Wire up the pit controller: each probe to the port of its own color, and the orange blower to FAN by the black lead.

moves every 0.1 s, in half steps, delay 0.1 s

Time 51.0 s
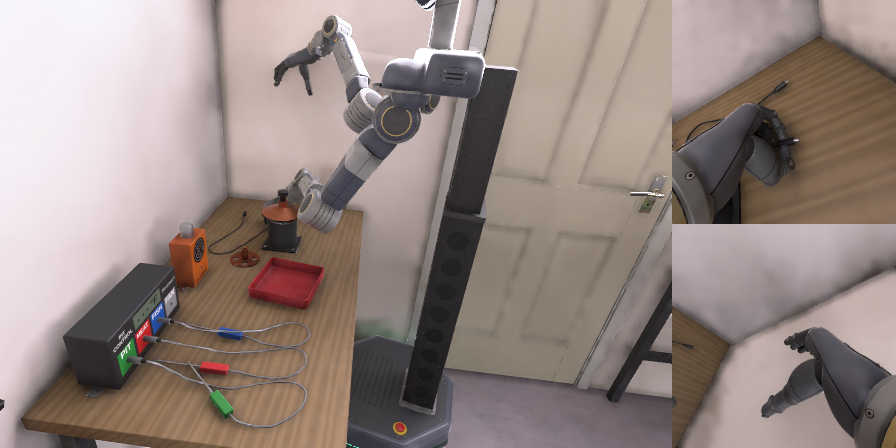C527 R467540584491593535403483519096t515488623i521606624m504606625r487607622l472604602e523543510 L455656559501598519600500494000t518465605i521444606m507457571r490460563l479461557e497600470

L471432483500474500500t501489495i501511495m500500497l501499498
L463430469500468500500t500493497i501507497m500500497r500500497l500500498e476484506
L455440454500466500500t500492496i501508496m500500497l500500498
L450456443500464500500t501490495i502510494m500500497r500499497l500500498
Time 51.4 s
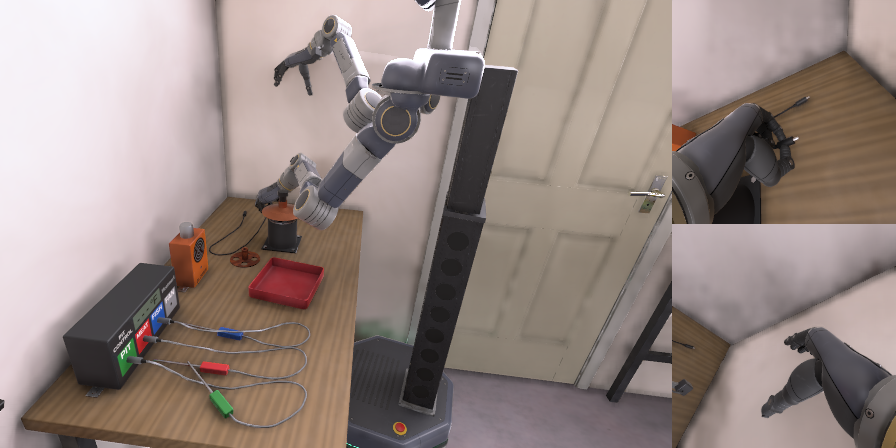C527 R467540584490593535403483519096t515488623i521606624m504606625r487607622l472604602e523543510 L448642554497598519599500514000t518465606i519444608m507457567r490460560l479460554e493598471

L446468436500464500500t501491495m500500497l500499498
L449476430499464501500t500493497i501508496r500499498l500499498
L453482426499464501500m500499498r500499498e492494483
L461488422500464500500l500499499
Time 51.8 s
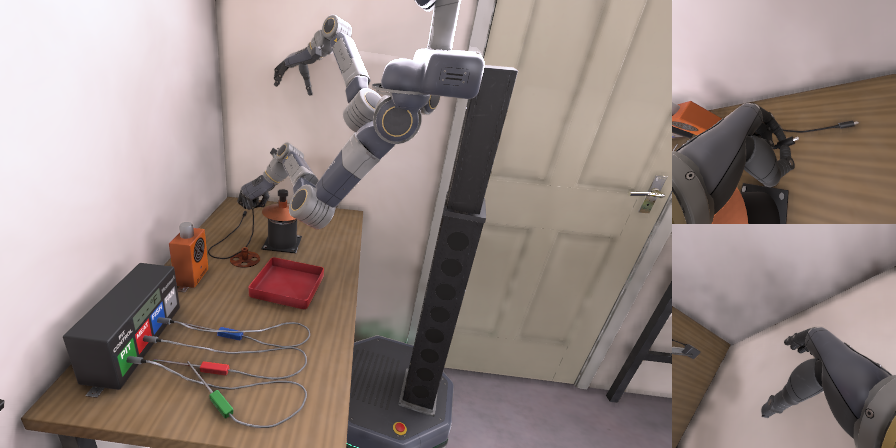C527 R467540584491593535403483519096t515488623i521606624m504606625r487607622l472604602e523543510 L436636539492598518591500541000t518465606i518444608m507457564r490459557l478459552e492597467

L469492417500466500500m500499499r499499499
L481498414499466499500
L491502410497464500500e515510475
L502508411499464501500e522512471
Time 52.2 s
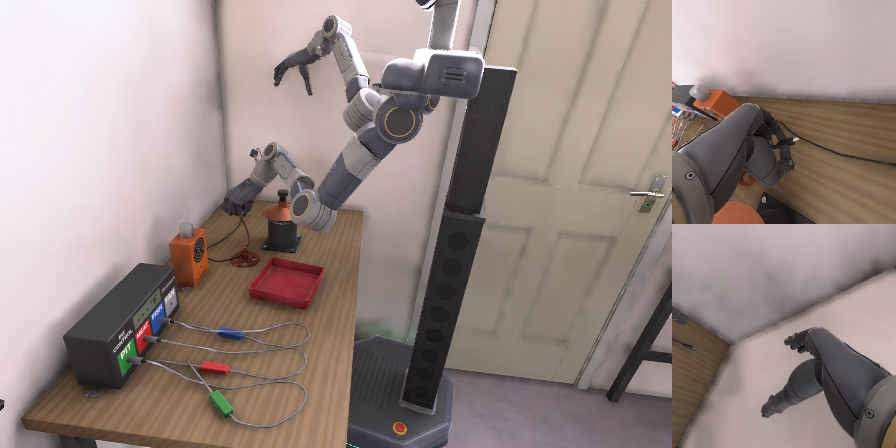C527 R467540584491593535403483519096t515488623i521606624m504606625r487607622l472604602e523543510 L429635521488598515577499564001t518465606i518444608m507456563r490458556l478459551e495599462

L509510413499464501500
L516514414500464500500i502508495m500499500r500499500
L522516415500464500500
L525518415500466500500
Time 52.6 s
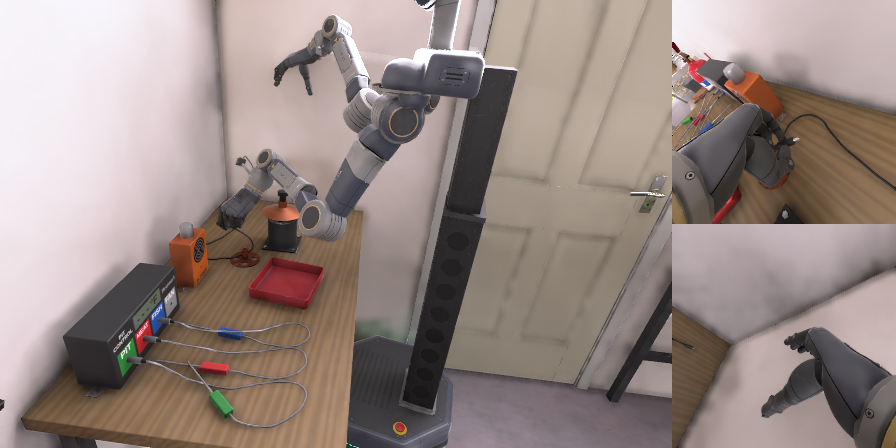C527 R467540584491593535403483519096t515488623i521606624m504606625r487607622l472604602e523543510 L431638501484598511557500582001t518465606i519444608m507455563r490458556l478459551e504603456

L527518415500466500500
L527520418497464500500e539514486
L524522417497464500500e533510489
L522524420500466500500e533510491
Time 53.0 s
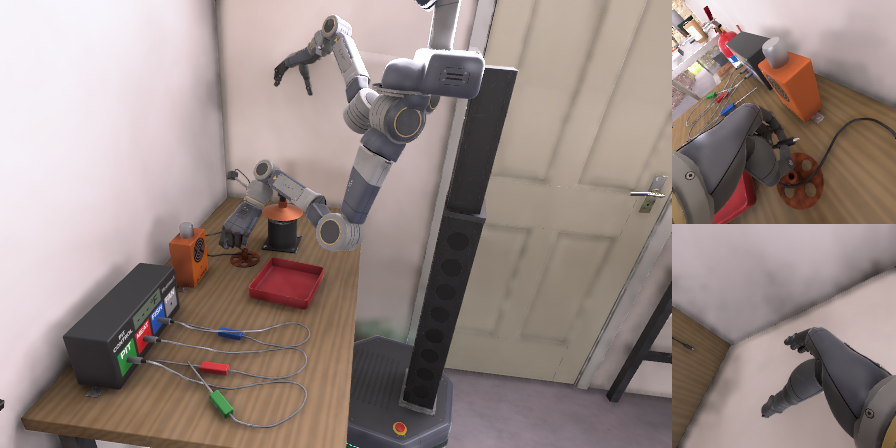C527 R467540584491593535403483519096t515488623i521606624m504606625r487607622l472604602e523543510 L436642482482598506533500595001t518465606i519444608m507455563r490457556l478459551e514607453

L517524427500468500500
L509524440497476500500
L503522459499484499500
L499514479500492500500
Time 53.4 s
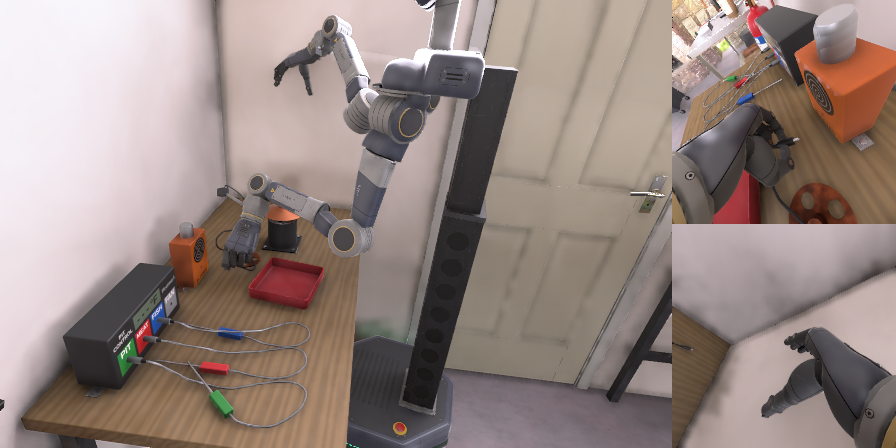C527 R467540584491593535403483519096t515488623i521606624m504606625r487607622l472604602e523543510 L439648466481598502512500599001t518465606i519444608m507455563r490457556l478459551e519608453

L499504493
hold
L501498501
hold
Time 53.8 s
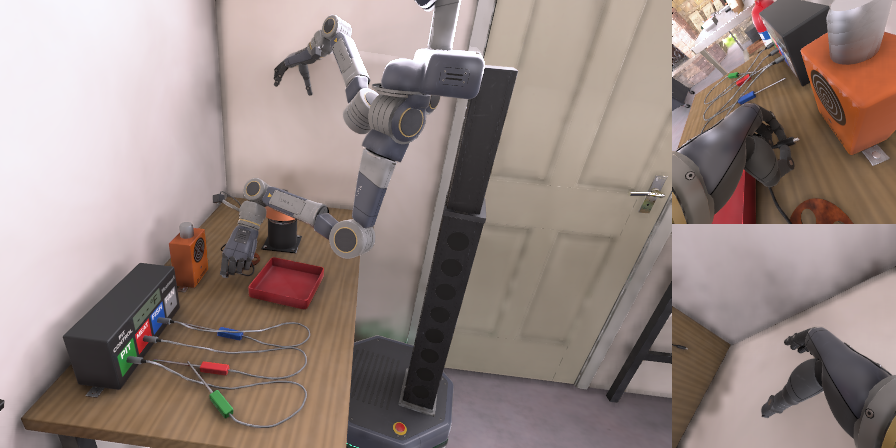C527 R467540584491593535403483519096t515488623i521606624m504606625r487607622l472604602e523543510 L438649465481598502510500600001t518465606i519444608m507455563r490457556l478459551e519609453

hold
hold
L501498501500498500500
L491498502499494499500
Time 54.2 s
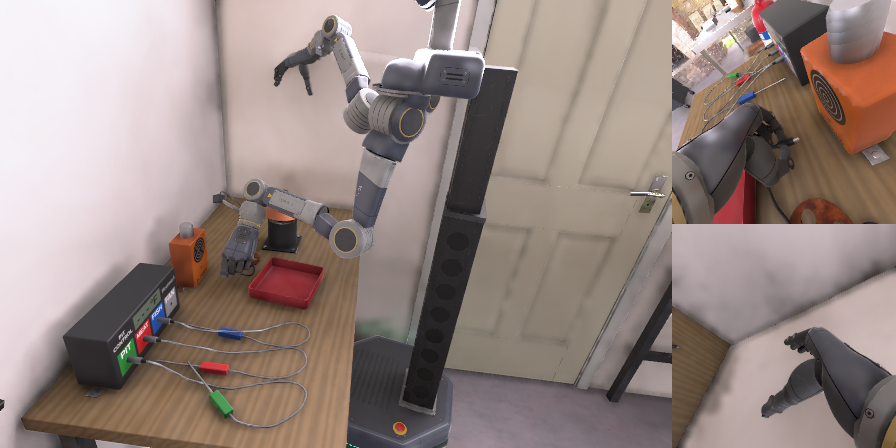C527 R467540584491593535403483519096t515488623i521606624m504606625r487607622l472604602e523543510 L438649465481598502510500600001t518465606i519444608m507455563r490457556l478459551e518608453

L480498502499492499500
L476498503500490497500
L474498505500488497500
L476496506500488497500
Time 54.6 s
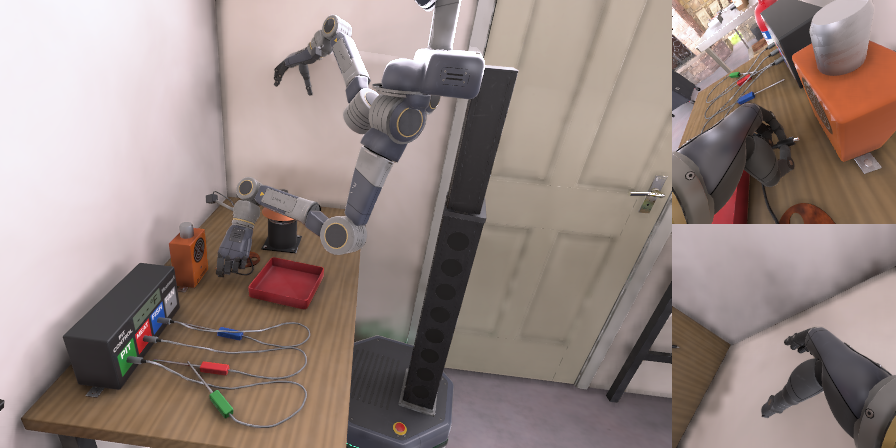C527 R467540584491593535403483519096t515488623i521606624m504606625r487607622l472604602e523543510 L433649465483598500503500600001t518465606i519444608m507455563r490457556l478459551e509605453

L477496505500490497500
L476496503499490499500
L479496503499490499500
L484496504
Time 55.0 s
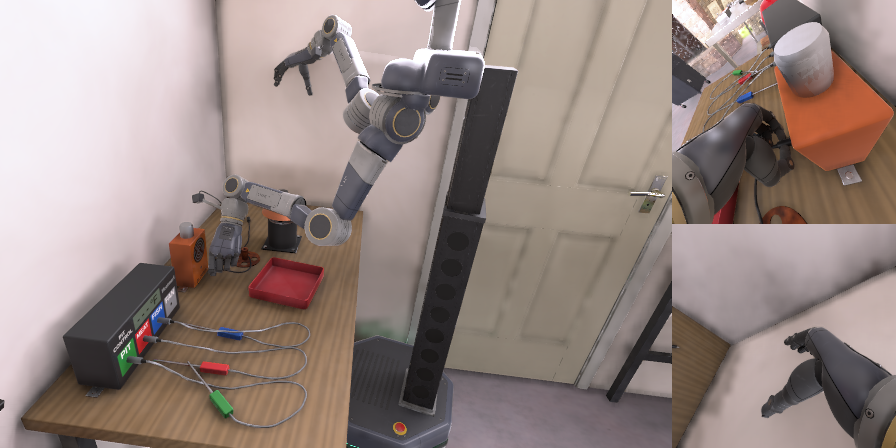C527 R467540584491593535403483519096t515488623i521606624m504606625r487607622l472604602e523543510 L428649465484599498494501600001t518465606i519444608m507455563r490457556l478459551e501601455

L490498504500498500500
L493498501500498500500
L493498501
L491498502501498507500
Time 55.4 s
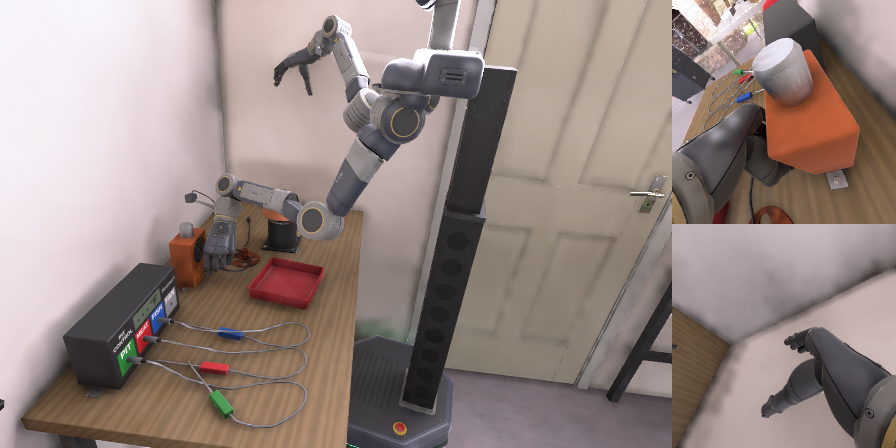C527 R467540584491593535403483519096t515488623i521606624m504606625r487607622l472604602e523543510 L425649466485599498492501600001t517465606i519444608m507455563r490457556l478459551e498600456

L490498504502498511500
L487498504501498510500t502491495i501510494
L483498505501498507500t503489494i502512493
L480498505500498506500t504487493i503513492
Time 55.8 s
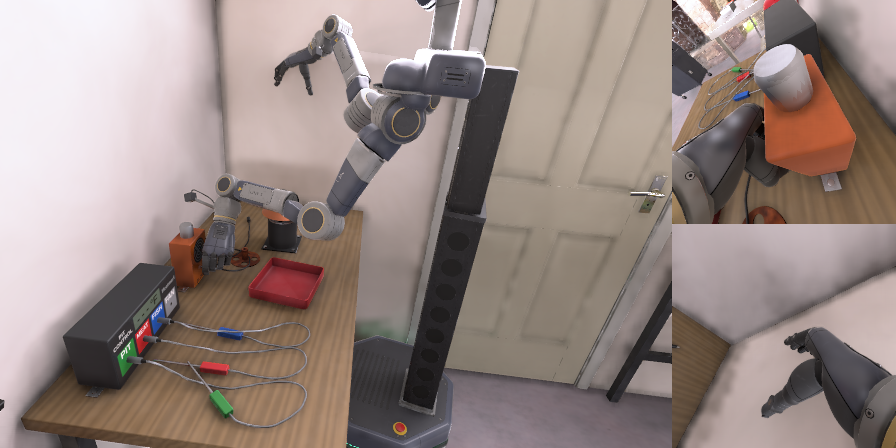C527 R467540584490593535403483519096t515488623i521606624m504606625r487607622l472604602e523543510 L423649466480598499490499599001t516465605i518444608m507455563r490457556l478459551e498600456

L480496505500498503500t504486493i503515491
L484496504t504484491i503516489
Lt505484491i504517489
Lt504484491
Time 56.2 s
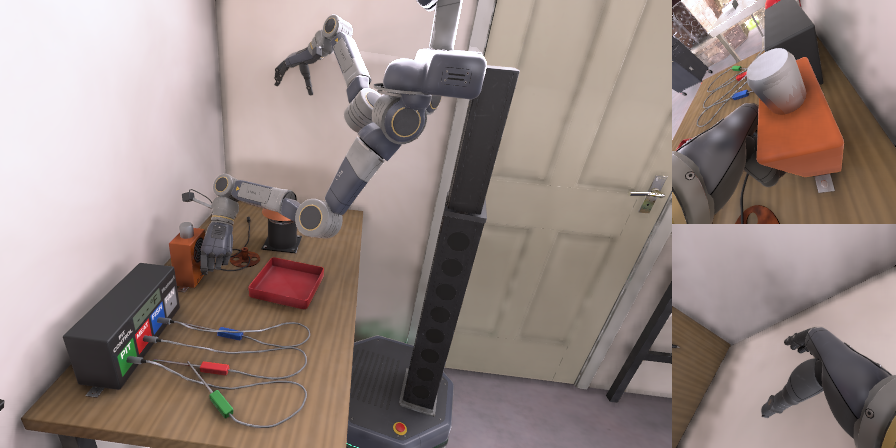C527 R468540584490593535403483519096t515488623i521606624m504606625r487607622l472604602e523543510 L422649466479598498488499599000t515464605i519443607m507455563r490457556l478459551e497599457

hold
hold
L494496503499504496500
L501496501499506493500
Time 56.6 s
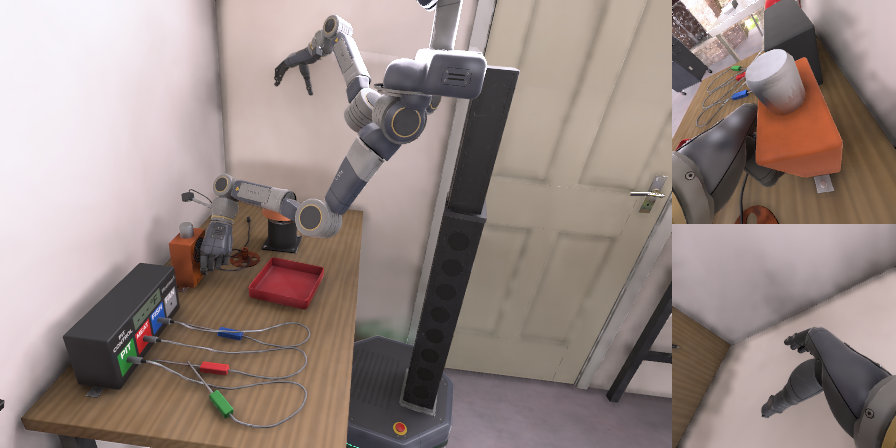C527 R467540584490593535403483519096t515488623i521606624m504606625r487607622l472604602e523543510 L422649466479598498488499599000t515464605i519443607m507455563r490457556l478459551e497599457

L506496500498506491500e493494493
L508496500499506493500
hold
hold
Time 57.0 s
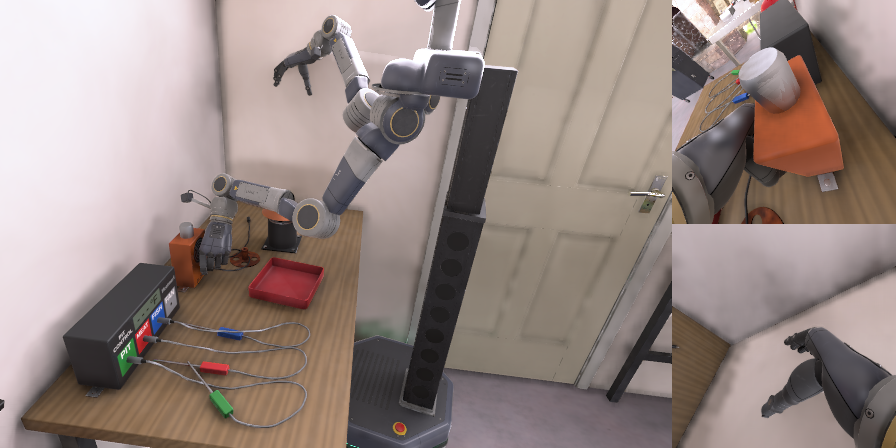C527 R466540584491593535403483520096t515488623i521606624m504606625r487607622l472604602e523543510 L422649466484599499492500600000t516464605i519444607m507455563r490457556l478459551e496599456

L507496502499500499500t503487493i503513492
Lt501495498i501505498
Lt500501500i500499500
Lt500502500i500498500
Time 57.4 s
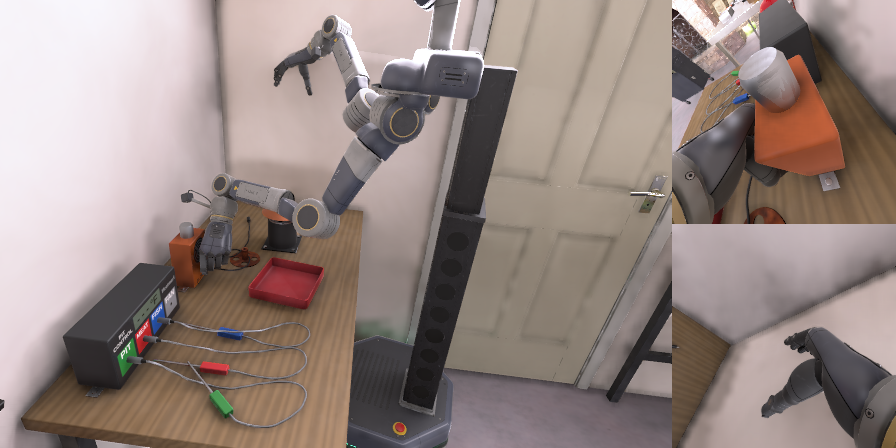C527 R467540584491593535403483519096t515488623i521606624m504606625r487607622l472604602e523543510 L423649466485599498492501600001t517465606i518443608m507455563r490457556l478459551e496599456

Lt500503500i500497499
Lt499504500i499497499
L503498500
Lt500501500i500497500m500501503r500501502l500501501
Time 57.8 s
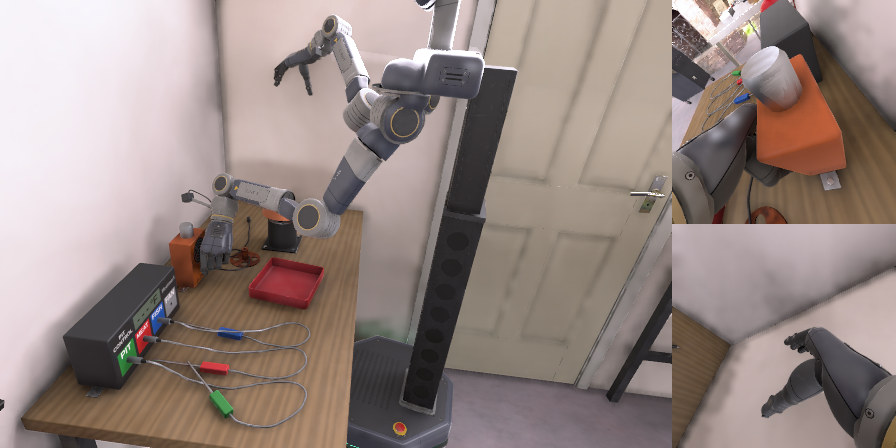C527 R467540584490593535403483519096t515488623i521606624m504606625r487607622l472604602e523543510 L423649466485599498492501600007t516469606i518440607m507455563r490457556l478459551e496599456

L503496500t501502500i500495500m500502507r500503503l500501503
L513484499m500502507r500502506l501503504
L523474498i499498500m500501507r500501504l501501505
L518480499r500500503
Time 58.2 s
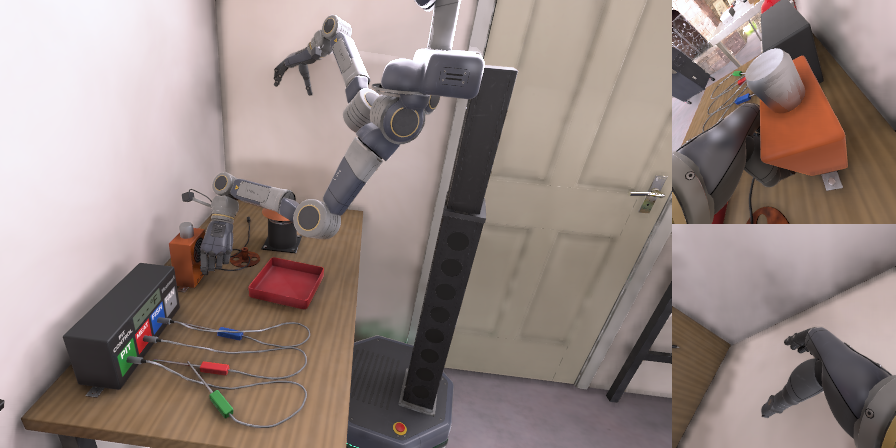C527 R467540584491593535403483519096t515488623i521606624m504606625r487607622l472604602e523543510 L425647466485599498492501600010t517471606i518435607m507457570r490460561l478461554e498600455

Lm500499503r500500502l501500503
Lr500500502l500500502
Lr500500502l500500502
Lr500500502
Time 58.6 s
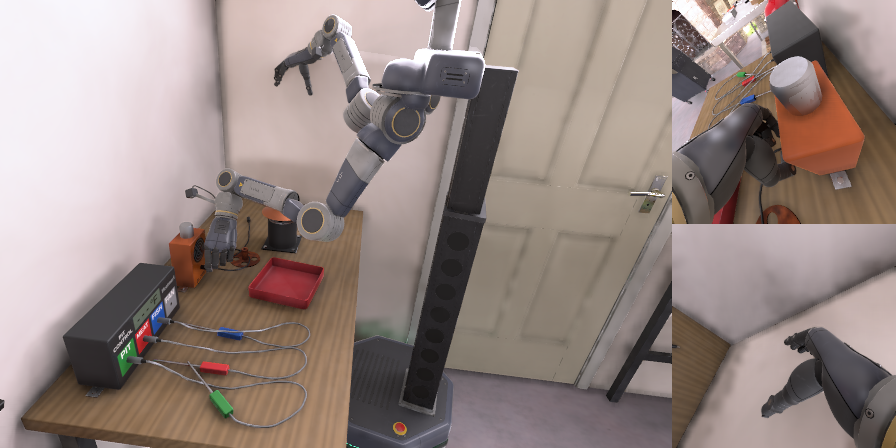C527 R467540584491593535403483519096t515488623i521606624m504606625r487607622l472604602e523543510 L426645466485599498492501600011t517471606i517435607m507456574r490460564l479461558e499600454

Lr500500502
R504494502 L503494500
R504480502e499482501 L503480500e497480500
R504464502e499466501 L503464500e497462500
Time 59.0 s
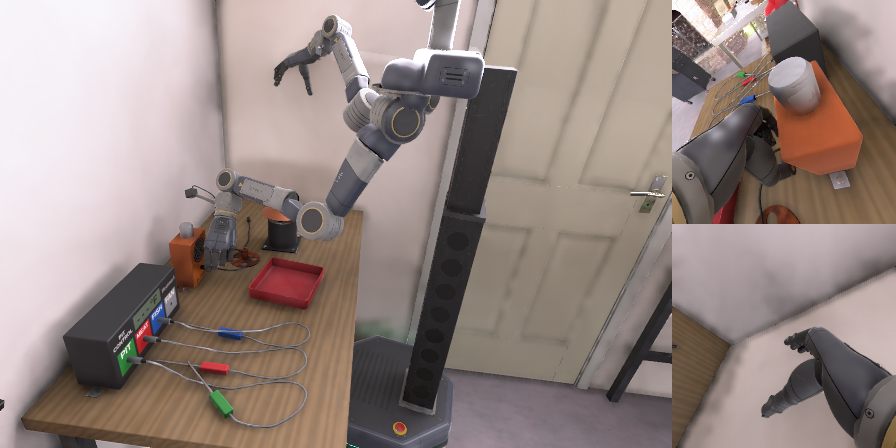C527 R467539584491593535403483519096t515488623i521606624m504606625r487607622l472604602e523541510 L426645466485599498492501600011t517471606i517435607m507456574r490460566l478461559e499599454

R504454502e499456501 L503452503e497454500
R504452502e497454503 L504450502e496456501
R503452503e497454503 L503452500e496458501
R503462503e499462501 L501462501e499460501
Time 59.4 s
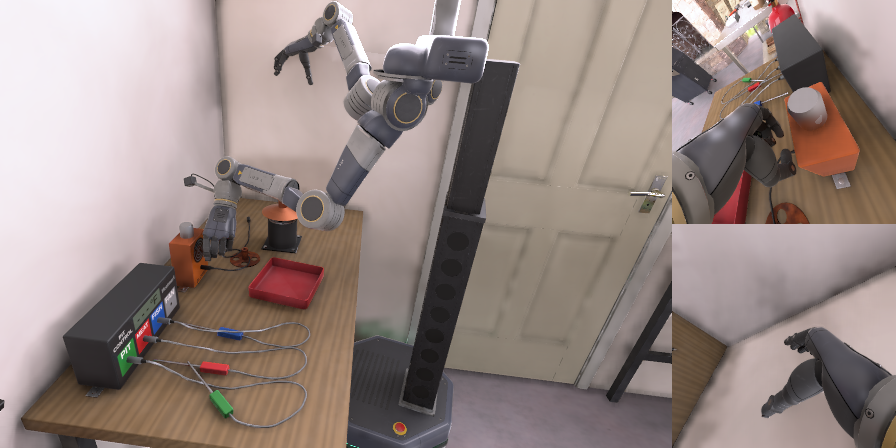C527 R467529584490593535403483519096t515488623i521606624m504606625r487607622l472604602e523531510 L426634466485599498492501600011t517471606i517435607m507456574r490460566l478461559e498589454

R503478500e501476499 L501476501e500466503
hold
hold
R503500503
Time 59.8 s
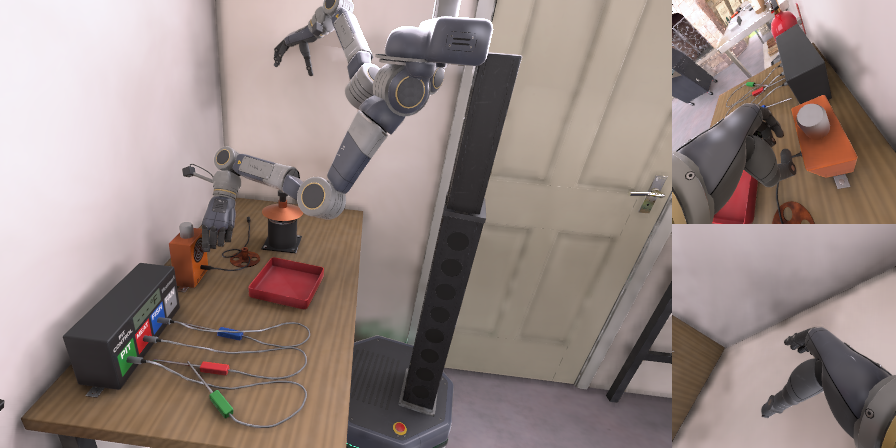C527 R467525584491593535403483519096t515488623i521606624m504606625r487607622l472604602e523528510 L426631466485599498492501600011t517471606i517435607m507456574r490460566l478461559e499585454

hold
hold
L509498522500508500500
L514498547501518501500
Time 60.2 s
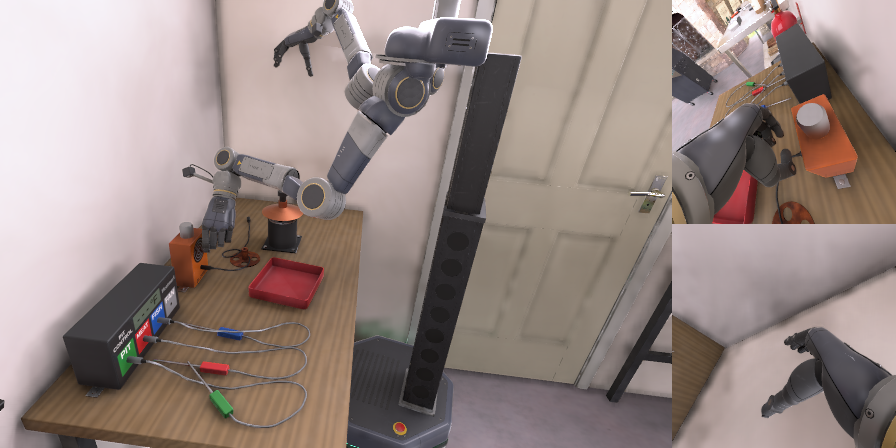C527 R467525584491593535403483519096t515488623i521606624m504606625r487607622l472604602e523528510 L426630466485599498493501600011t517471606i517435607m507456574r490460566l478461559e499585455

L518498570500528503500
L521500587500534503500
L519502594500536503500e499504517
L518504596500536503500e494500517
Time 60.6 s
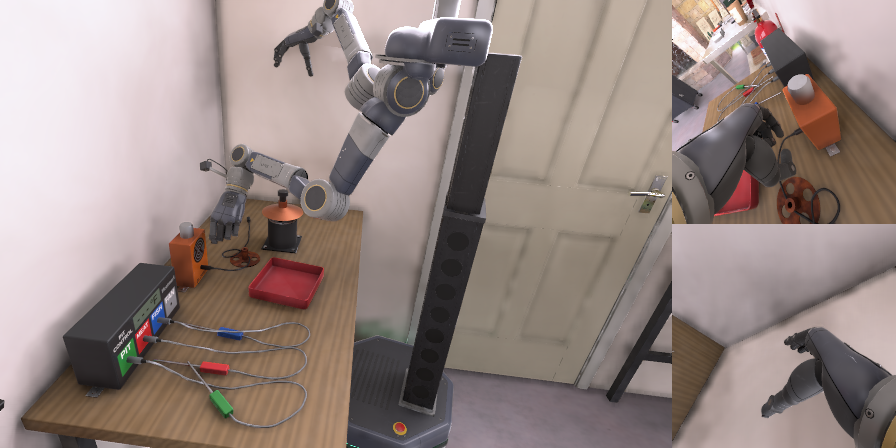C527 R467525584491593535403483519096t515488623i521606624m504606625r487607622l472604602e523528510 L430631483484599502515501599011t517471606i517435607m507456574r490460566l478461559e501587458

L516506594501536501500e492498521
L513508594501538501500e492496524
L510508594503538503500e488494525
L509510595503536503500
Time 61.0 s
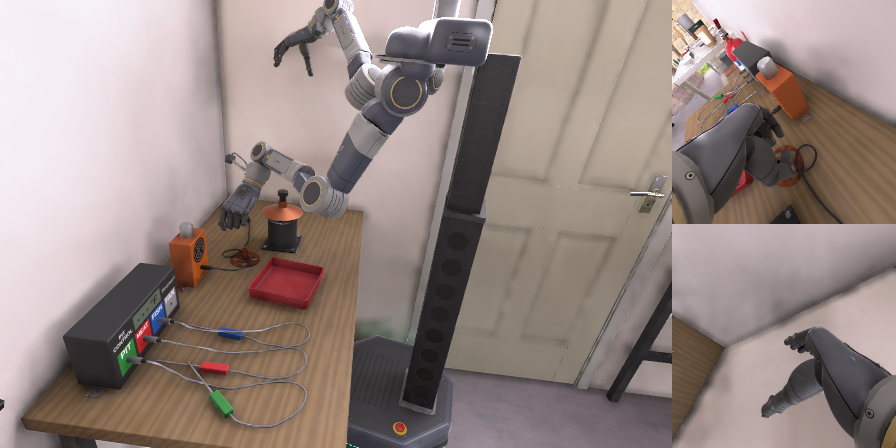C527 R467525584491593535403483519096t515488623i521606624m504606625r487607622l472604602e523528510 L432633504484598507543501590011t517471606i517435607m507456574r490460566l478461559e499586463

L508512594501536501500
L506512595501538501500
L505516594503538503500
L503518592503536503500e479484536
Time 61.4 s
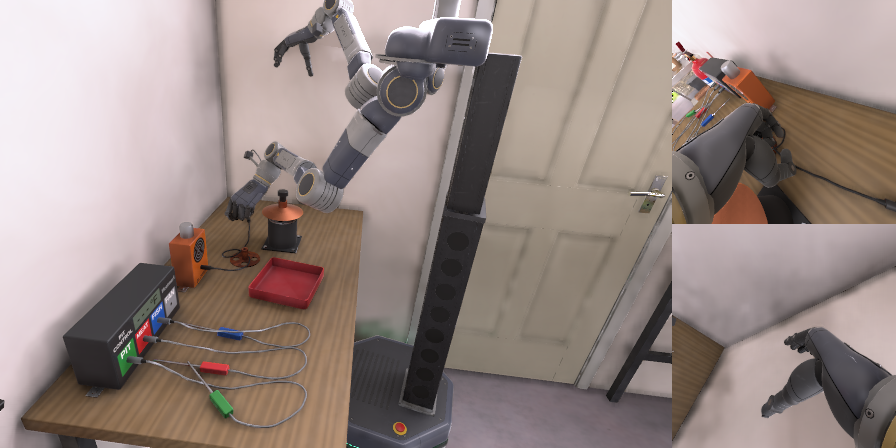C527 R467525584491593535403483519096t515488623i521606624m504606625r487607622l472604602e523528510 L434636525485598512566501575011t517471606i517435607m507456574r490460566l478461559e496584471

L501524592503536500500e477480537
L498528589504536502500e481480542
L495532580504534502500
L493534569503532500500
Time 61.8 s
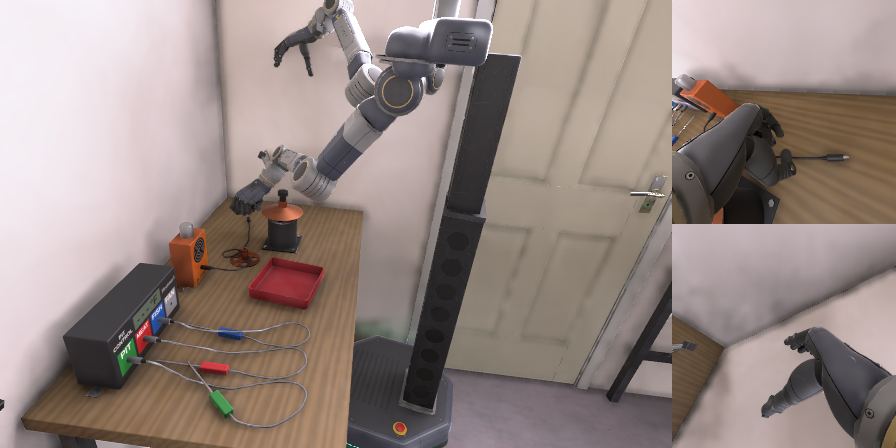C527 R467525584491593535403483519096t515488623i521606624m504606625r487607622l472604602e523528510 L433642545488598518584500554011t517471606i517435607m507456574r490460566l478461559e492580480

L492530551501524501500
L493522531501516501500
L497510514
L500502503
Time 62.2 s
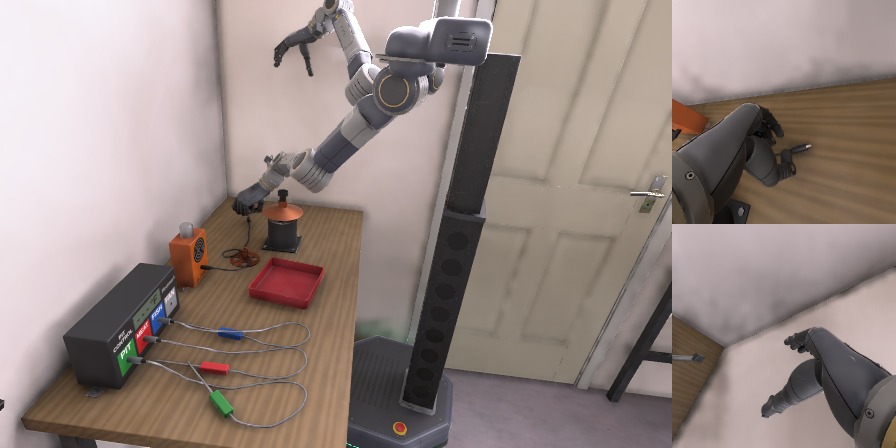C527 R467525584491593535403483519096t515488623i521606624m504606625r487607622l472604602e523528510 L432648555491598520592500540011t517471606i517435607m507456574r490460566l478461559e491578486

hold
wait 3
L501500499
hold
L503500497
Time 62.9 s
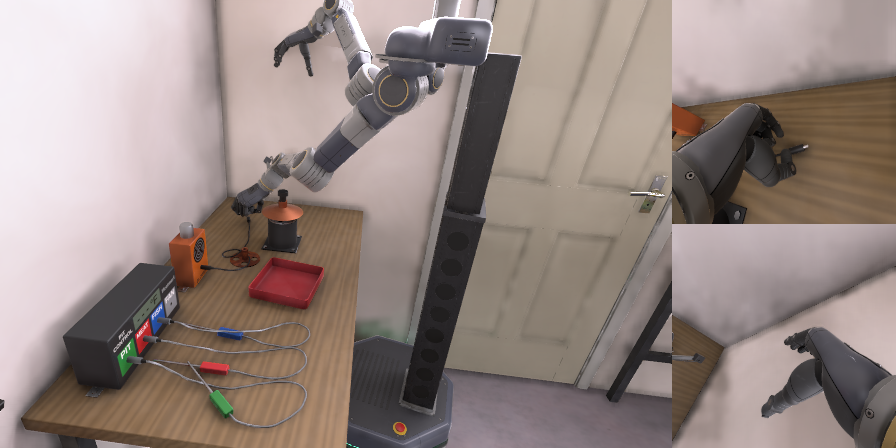C527 R467525584491593535403483519096t515488623i521606624m504606625r487607622l472604602e523528510 L431648555491597520592500540011t517471606i517435607m507456574r490460566l478461559e491578486

hold
L501498499
hold
L503506503500502500500
L503520506
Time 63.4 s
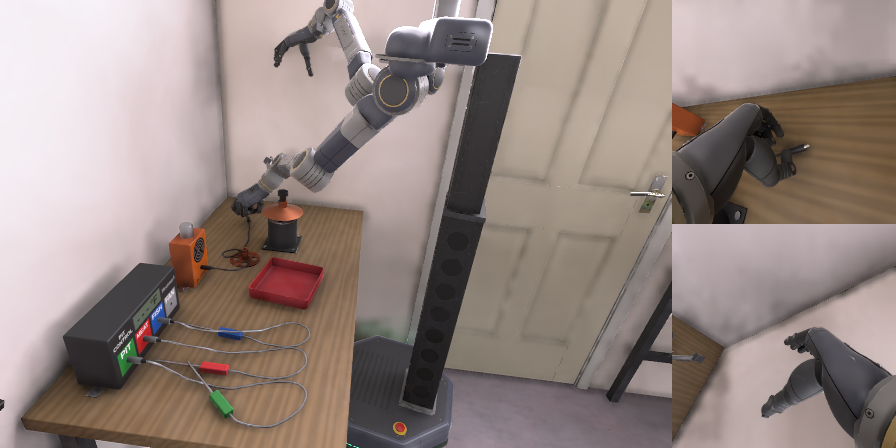C527 R467525584491593535403483519096t515488623i521606624m504606625r487607622l472604602e523528510 L431649555491597520592500540011t517471606i517435607m507456574r490460566l478461559e491578486

L502528509
L502530509
L501526507t500499500i500501500
L500518503t501496499i501504499m500500499r500500499l501500499
